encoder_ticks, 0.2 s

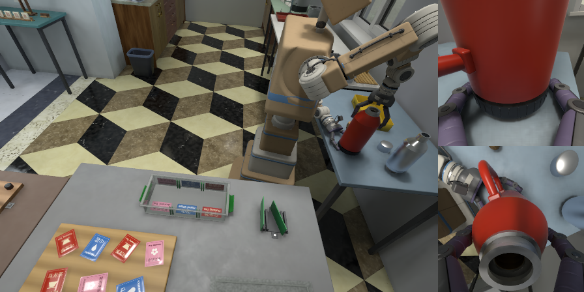R joints 135 -4 -131 107 -37 30 -136, 345 -81 964, 1 0 -100, 91 -42 1, 99, tips 0 -59 146, 0 56 147. L joints -8 3 -33 91 -21 -3 84, 337 -71 792, 56 -80 -19, -82 -57 0, 111, tips 0 65 146, 0 -63 147. Torso joints 483. Base. Camera -146 -1025 1552, -14 69 -71, 97 25 6
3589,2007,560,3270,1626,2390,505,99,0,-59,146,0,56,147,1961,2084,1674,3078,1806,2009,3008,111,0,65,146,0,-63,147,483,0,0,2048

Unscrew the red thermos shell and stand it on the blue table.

3563,2027,603,3267,1562,2382,790,84,0,-18,143,0,-4,132,1961,2083,1674,3078,1807,2010,3007,126,0,73,146,0,-71,146,483,0,0,2048
